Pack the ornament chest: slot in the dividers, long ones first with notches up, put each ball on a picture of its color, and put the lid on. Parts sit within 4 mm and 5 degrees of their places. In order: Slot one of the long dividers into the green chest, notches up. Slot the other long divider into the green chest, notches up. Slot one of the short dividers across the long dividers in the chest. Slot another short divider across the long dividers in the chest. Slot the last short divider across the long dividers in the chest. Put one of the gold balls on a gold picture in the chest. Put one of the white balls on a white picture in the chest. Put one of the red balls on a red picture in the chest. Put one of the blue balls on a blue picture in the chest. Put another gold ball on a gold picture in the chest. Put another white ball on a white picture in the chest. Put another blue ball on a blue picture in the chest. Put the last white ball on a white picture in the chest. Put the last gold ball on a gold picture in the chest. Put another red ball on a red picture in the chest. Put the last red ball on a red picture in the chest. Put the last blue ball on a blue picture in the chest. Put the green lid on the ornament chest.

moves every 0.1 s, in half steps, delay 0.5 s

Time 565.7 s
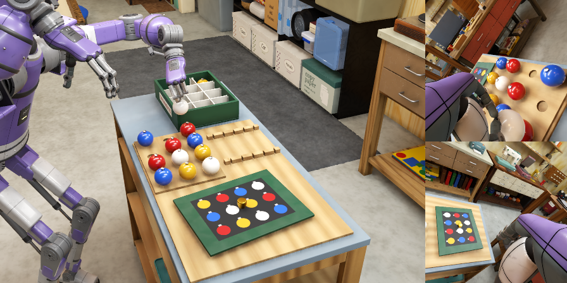C532 R436602475500600500596500471096t515488623i521606624m504606625r487607622e372610452 L480668589524597494507505600000t517465606i519444608m507456564r490458557e427633671

L572502571503518499500e543488447
L565506562503518499500
L553510552503516499500
L533520534503510499500
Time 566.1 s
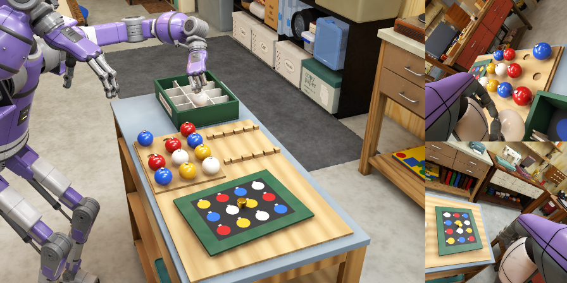C532 R436602474500600500596500471096t515488623i521606624m504606625r487607622e372610452 L496669605522597490521505598000t517465606i519444608m507456563r490458556e431634667

L521522519
L511516509
hold
hold
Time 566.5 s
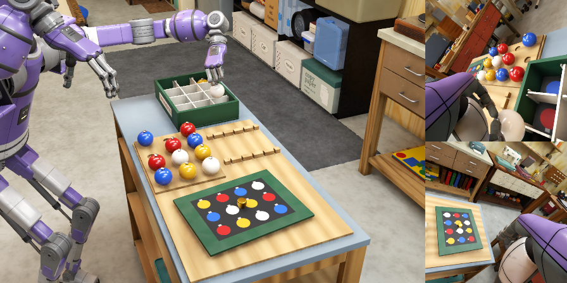C532 R437602474500600500596500471096t515488623i521606624m504606625r487607622e372609452 L510670619520597487535505594000t517465606i519444608m507456563r490458556e440632654

hold
L501524503
L501548503
L502562501
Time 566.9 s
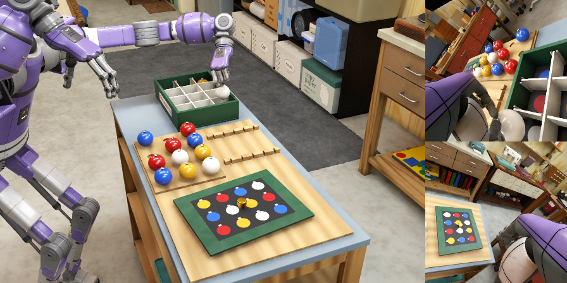C532 R436602474500600500596500471096t515488623i521606624m504606625r487607622e372609452 L512673620520597488536504593000t517465606i519444608m507456563r490458556e443632649

L501556498
L500546500500502500500
L500534500
L500524500
